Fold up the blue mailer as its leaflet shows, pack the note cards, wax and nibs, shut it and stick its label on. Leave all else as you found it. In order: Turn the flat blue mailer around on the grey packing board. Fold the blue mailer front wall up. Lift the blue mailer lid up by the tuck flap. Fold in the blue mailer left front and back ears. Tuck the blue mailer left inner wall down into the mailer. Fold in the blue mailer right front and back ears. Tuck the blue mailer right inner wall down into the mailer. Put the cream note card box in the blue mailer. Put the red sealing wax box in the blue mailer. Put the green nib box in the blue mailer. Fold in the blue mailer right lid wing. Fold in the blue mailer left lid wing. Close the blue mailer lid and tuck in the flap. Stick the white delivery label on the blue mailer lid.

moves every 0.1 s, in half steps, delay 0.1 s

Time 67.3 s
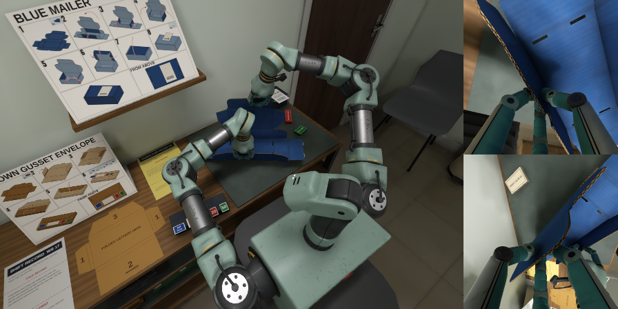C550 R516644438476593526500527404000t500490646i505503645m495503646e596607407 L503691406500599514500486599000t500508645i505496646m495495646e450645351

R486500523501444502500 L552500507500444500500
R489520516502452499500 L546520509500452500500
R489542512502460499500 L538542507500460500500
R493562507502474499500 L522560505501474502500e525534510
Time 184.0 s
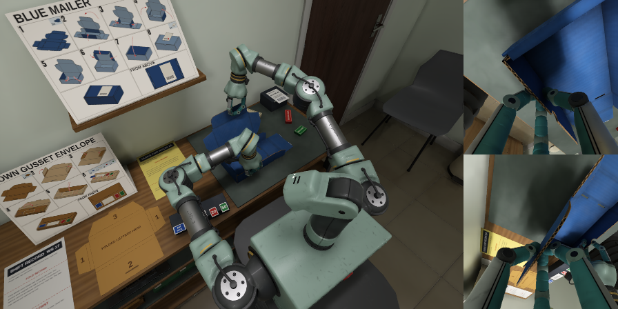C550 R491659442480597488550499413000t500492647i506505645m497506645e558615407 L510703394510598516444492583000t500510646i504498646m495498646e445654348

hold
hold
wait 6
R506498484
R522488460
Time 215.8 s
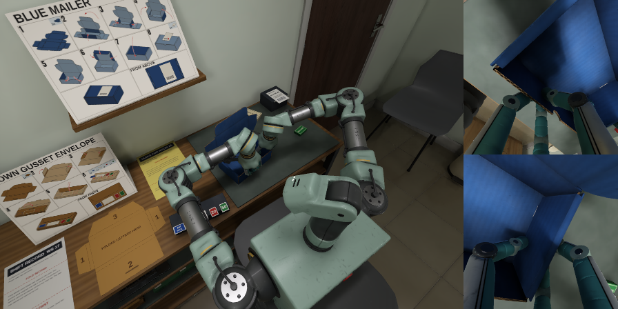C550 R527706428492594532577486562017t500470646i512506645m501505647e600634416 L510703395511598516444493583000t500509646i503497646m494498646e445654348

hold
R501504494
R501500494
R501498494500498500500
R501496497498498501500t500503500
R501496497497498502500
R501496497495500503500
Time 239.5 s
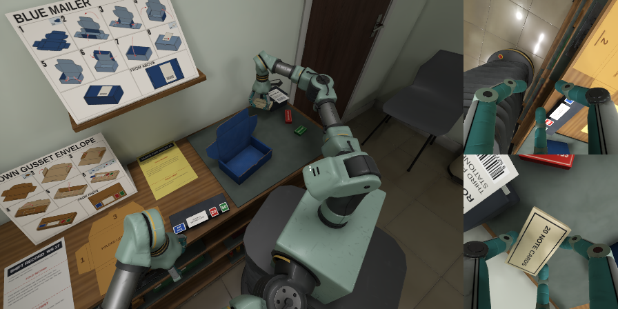C550 R530686489500600501457501410063t500454646i529522645m471522645e582637444 L448671294500600500400500502051t500534646i529483646m471483646e436635228

R568430414500464500500
R536446389500454500500
R508460371500446500500
R492470361500440500500
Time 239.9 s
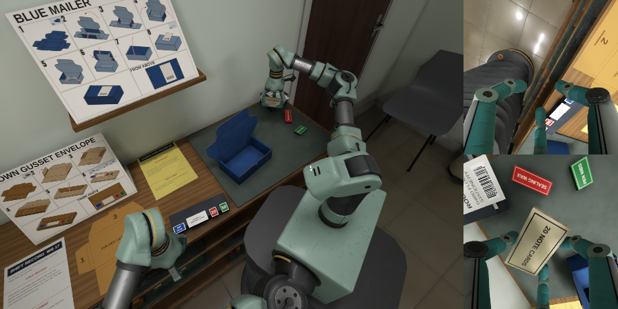C550 R541675473499600502478501402063t500454646i529522645m471522645e601633442 L448671294500600500400500502051t500534646i529483646m471483646e436635228

R486472359500440500500
R484474360502438499500
R484474360502440499500e498480497
R484474360503438501500
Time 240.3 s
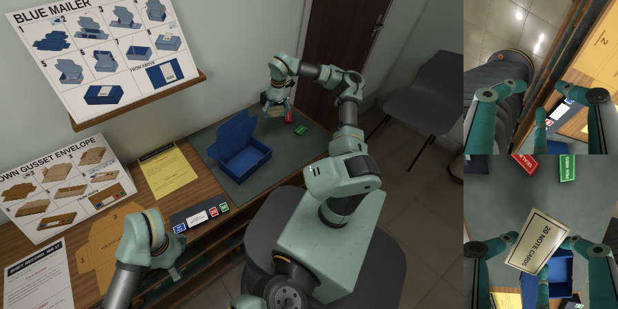C550 R539671449498600503515503401063t500454646i529522645m471522645e607632440 L447671294500600500400500502051t500534646i529483646m471483646e436635228

R477480363501440502500
R464490369500442500500
R440512387500450500500
R415536415500462500500
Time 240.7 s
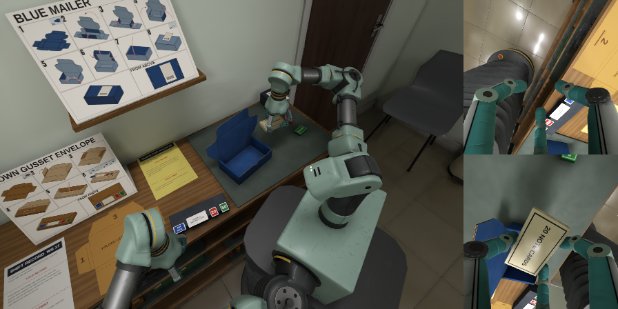C550 R534668426497600504548505413063t500454646i529522645m471522645e603628440 L447671294500600500400500502051t500534646i529483646m471483646e436635228

R395554436500472500500
R387564449500476500500i493489498
R393572455500480500500
R410584463498482501500
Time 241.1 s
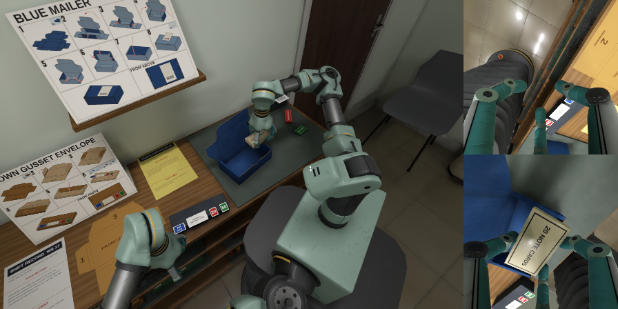C550 R517678415497600504564505423063t500454646i529522645m471522645e584628442 L447671294500600500400500502051t500534646i529483646m471483646e436635228

R438576473498488501500
R469548484e462520500
hold
R502500499
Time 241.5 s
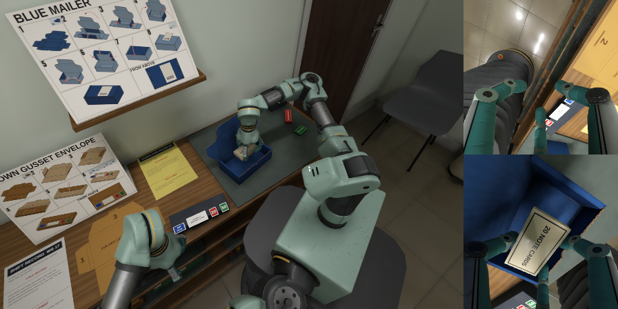C550 R506690410497600503569504427063t500454646i529522645m471522645e569633443 L447671294500600500400500502051t500534646i529483646m471483646e436635228

R502496499501500502500
hold
R502498499
hold
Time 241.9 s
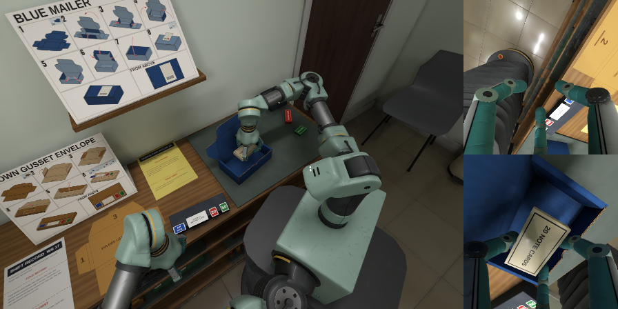C550 R506690410496600504569505427063t500454646i529522645m471522645e569632443 L447671294500600500400500502051t500534646i529483646m471483646e436635228

R503514501
R503544501
R501572502m507488497
R501586502
R502574499
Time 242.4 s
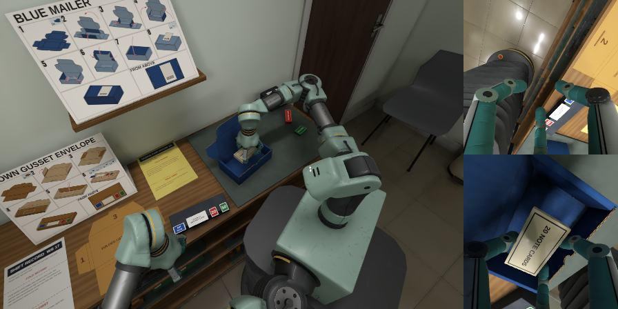C550 R506696410497600504568505427063t500454646i529522645m471522645e569636443 L447671294500600500400500502051t500534646i529483646m471483646e436635228

R503552498
R502530499
R503518501
R502512499
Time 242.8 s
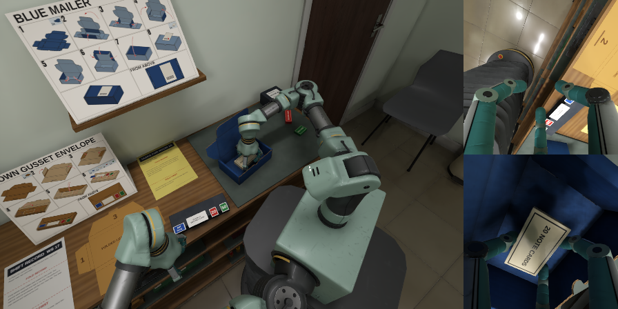C550 R506707410497600504569505427063t500454646i529522645m471522645e568643444 L447671294500600500400500502051t500534646i529483646m471483646e436635228

R502506499
hold
hold
hold
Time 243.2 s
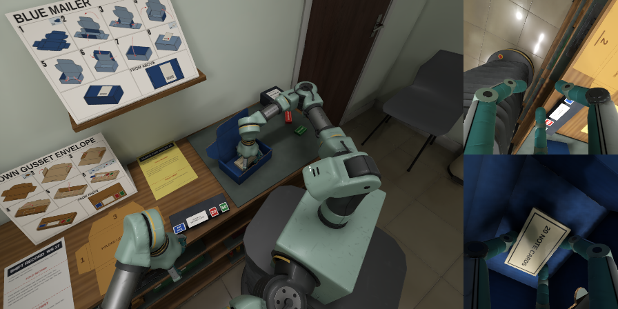C550 R506709410496600504569505427063t500454646i529522645m471522645e568644444 L447671294500600500400500502051t500534646i529483646m471483646e436635228

hold
hold
R503498501
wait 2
R503498501t500509499i497494499m504494499
Rt500501500i499500500m501500500
Rt500499500i501501500m499501500
Rt500498500i503501500m497501500
Rt500497500i504501500m496501500
Rt500493500i512505501m488504501
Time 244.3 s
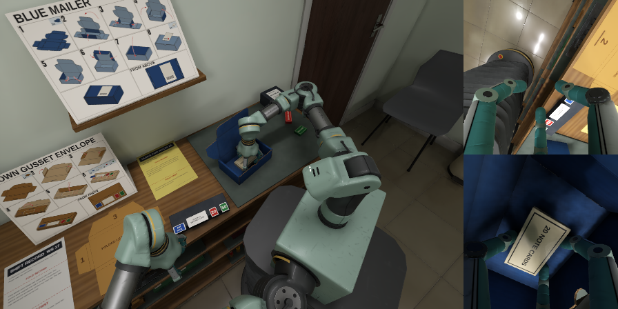C550 R506709411496600504569505427067t500451647i530524645m470524645e568644444 L447671294500600500400500502051t500534646i529483646m471483646e436635228

Rt500489500i515505501m485505501
Rt500494500i513503501m487504501
Rt500500499m492501500
Rt500503500i505500500
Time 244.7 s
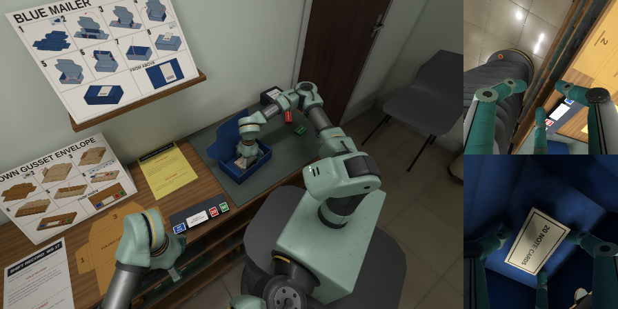C550 R506709411496600504568505427092t500442647i544528647m456528647e568644444 L447671294500600500400500502051t500534646i529483646m471483646e436635228

R502470499
R502422499
R510380505500498500500
R529368515500496500500i499500500
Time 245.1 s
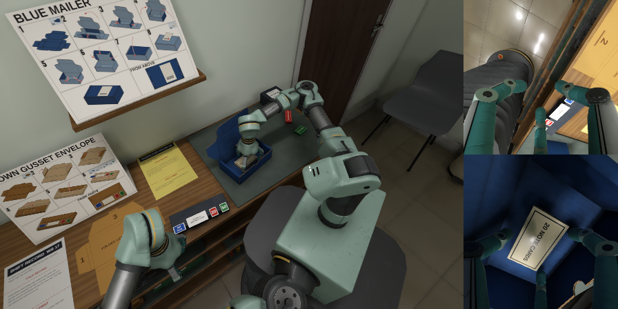C550 R506705411497600504569505427095t500445647i548528647m453528646e568641444 L447671294500600500400500502051t500534646i529483646m471483646e436635228

R561394532500492500500
R596436550499486498500
R621474567499482498500
R629494576499480498500
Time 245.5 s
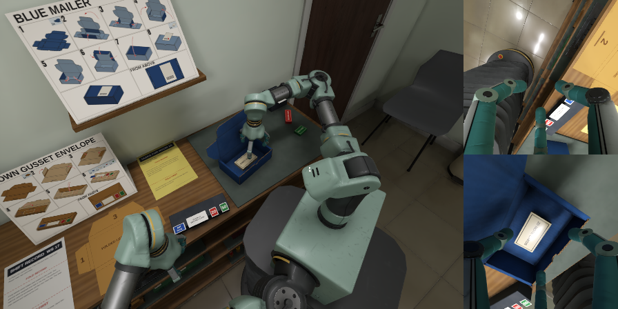C550 R514685415496600504572505430094t500445647i548528647m453528646e580632443 L447671293500600500400500502051t500534646i529483646m471483646e436635228

R621498589501478497500
R602498604500474496500
R587496618500468496500
R577496624500466496500
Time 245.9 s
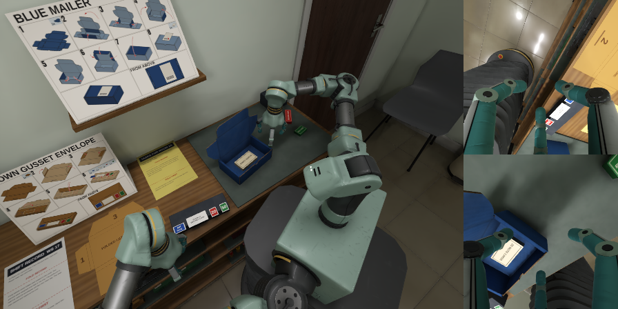C550 R535685431497600502580504440094t500445647i548528647m453528646e605636441 L448671294500600500400500502051t500534646i529483646m471483646e436635228

R575494628501466497500
R573494629501466497500
R574494631501466497500
R574496631501464497500
